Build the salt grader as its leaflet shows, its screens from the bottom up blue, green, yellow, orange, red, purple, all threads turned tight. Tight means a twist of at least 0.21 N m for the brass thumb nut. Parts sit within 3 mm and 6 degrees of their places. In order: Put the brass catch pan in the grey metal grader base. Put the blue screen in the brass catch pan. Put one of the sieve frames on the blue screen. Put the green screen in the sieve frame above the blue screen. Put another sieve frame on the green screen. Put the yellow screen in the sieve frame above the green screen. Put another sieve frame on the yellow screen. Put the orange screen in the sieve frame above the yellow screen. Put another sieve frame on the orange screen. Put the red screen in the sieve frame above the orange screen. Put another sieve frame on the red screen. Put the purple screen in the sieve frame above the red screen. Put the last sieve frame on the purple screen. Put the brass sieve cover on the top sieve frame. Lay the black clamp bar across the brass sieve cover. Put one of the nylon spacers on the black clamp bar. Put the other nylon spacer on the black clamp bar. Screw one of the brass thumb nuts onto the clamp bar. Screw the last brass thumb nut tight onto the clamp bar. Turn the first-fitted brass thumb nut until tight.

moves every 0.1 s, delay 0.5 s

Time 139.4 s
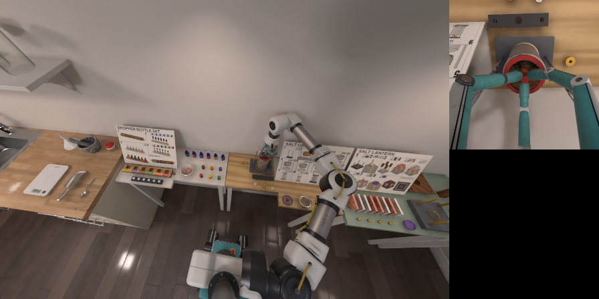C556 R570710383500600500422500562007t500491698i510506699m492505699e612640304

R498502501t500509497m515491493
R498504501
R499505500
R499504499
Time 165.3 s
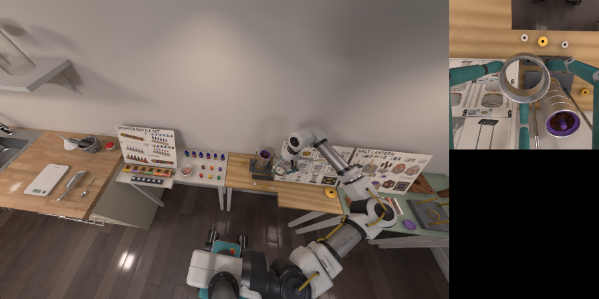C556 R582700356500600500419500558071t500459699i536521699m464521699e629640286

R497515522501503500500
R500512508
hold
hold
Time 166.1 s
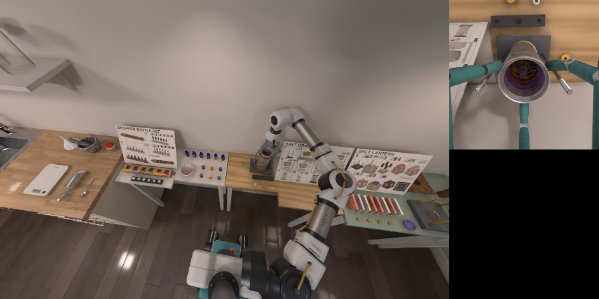C556 R570701383499600500422500563071t500459699i536521699m464521699e611640304

R499503499
R499504499
R499504499
R499504499
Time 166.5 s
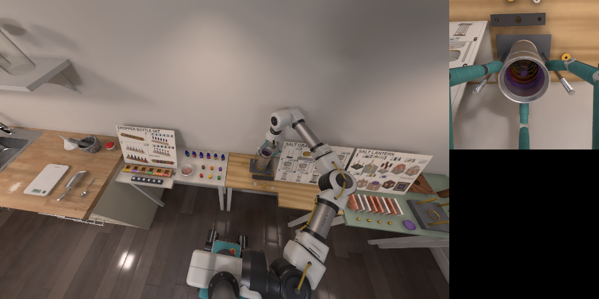C556 R570701383500600500422499562071t500459699i536521699m463521699e612640304

R499503499
R498502499
hold
hold
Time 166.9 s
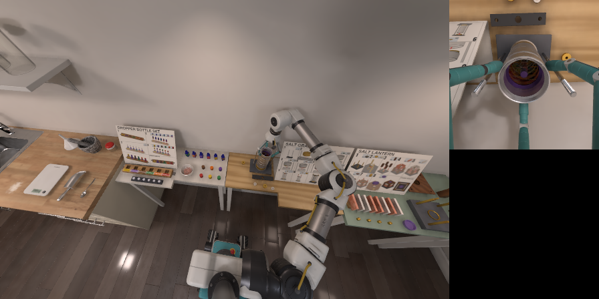C556 R570703383500600500422500562071t500459699i536521699m463520699e612641304

Rt500506499i493495499m508495499
Rt500501500i501500500m500501500
Rt500499500i501501500m499501500
Rt500499500i501501500m499501500
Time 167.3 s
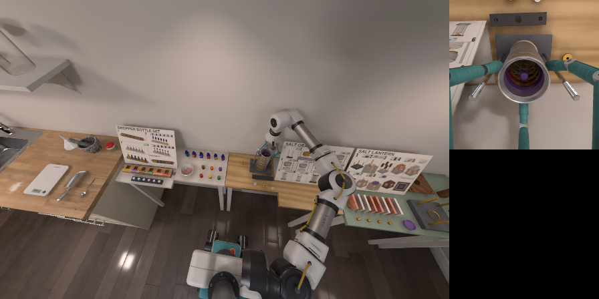C556 R570704383500600500422499562070t500458699i536521699m463520699e612641304

Rt500498500i502501500m498501500
Rt500498500m498501500
Rt500498500i502501500m498501500
Ri502501500
R499492499
R499482498
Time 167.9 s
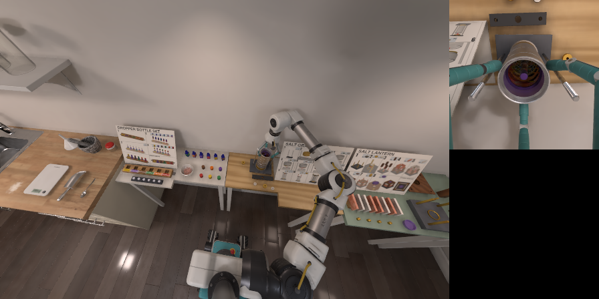C556 R570705383500600500422500562077t500455699i539522699m461522699e612641304

R504469494t500505501i495497501m505498501
R512459486t500511501i490494501m510495501
R524458478t500512500i490494500m511494500
R536464471t500512500i489494500m511494500
R546476469t500512500i489494500m511493500
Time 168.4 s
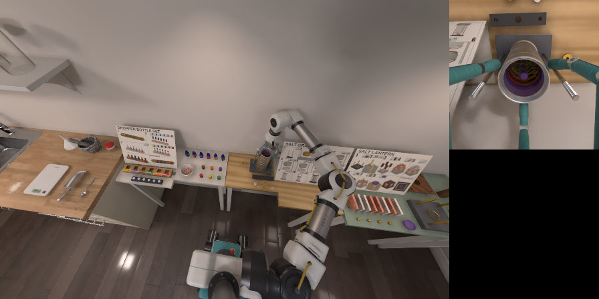C556 R570702383499600500422499562080t500454699i540523699m460523699e612640304

R552490470t500511500i490494500m510494500
R555503472499499499500t500503500i495497499m505497499
R555513474t500508498i490494497m510494497e529509465
R554519476t500501500i499499500m502499500
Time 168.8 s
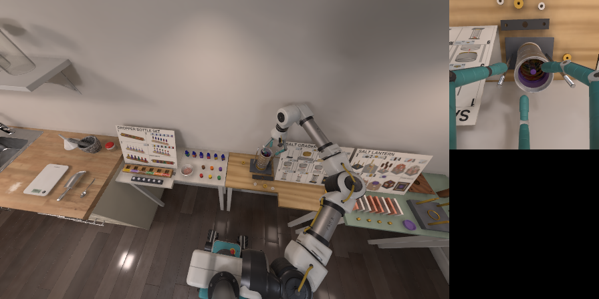C556 R580687375500600501422499562048t500470699i526515700m474515700e618635298

R553522477t500504499i496497499m505497499
R553524477t500498501i503502501m497502501
R553525477i502501501
R552526477
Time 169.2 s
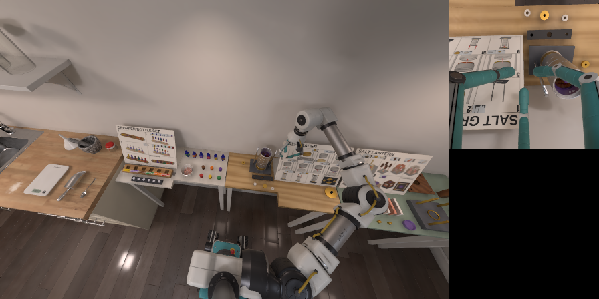C556 R601689366500600500421500562023t500481698i515509698m485508698e629636285

R552526478
R552527478
R552527478
R552528478
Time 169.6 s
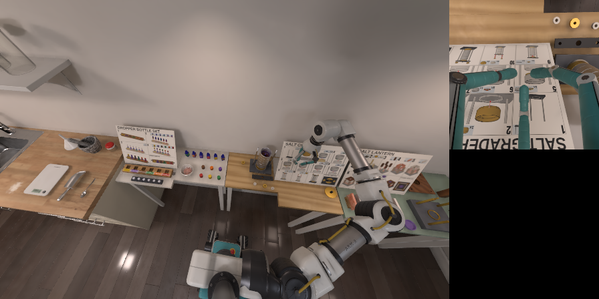C556 R620698358500600500421500562027t500480699i517510699m483510699e637642273

R552527478
R552528478
R551528478e506508482
R551530478500501499500
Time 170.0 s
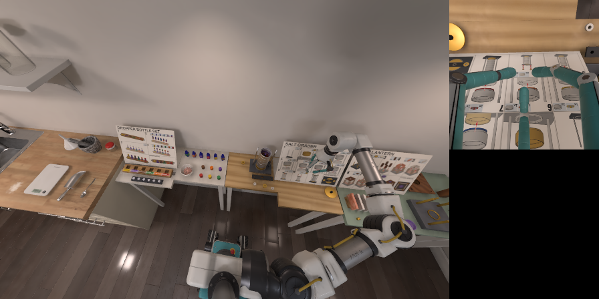C556 R638708351500600500421500562028t500480699i518510699m483510699e643647263

R550530479
R548531479
R545532481
R536531484
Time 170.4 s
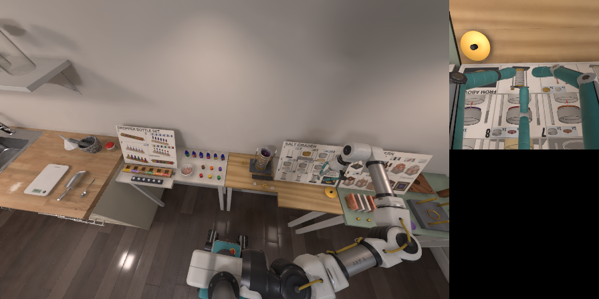C556 R659720343500600500421500562028t500480699i518510699m483510699e645651255

R522529490
R510522495
R502511498
hold
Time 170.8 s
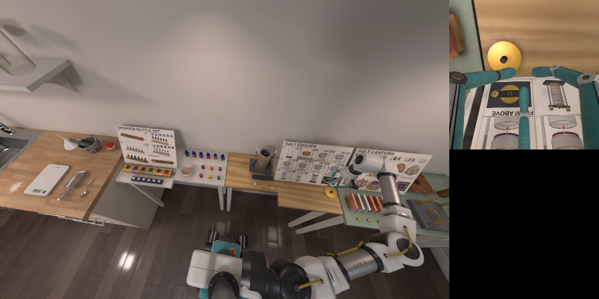C556 R675731337500600500422500562028t500480699i518510699m483510699e646654252

hold
hold
R497508499
R497516499t500502500i498499500m502499500
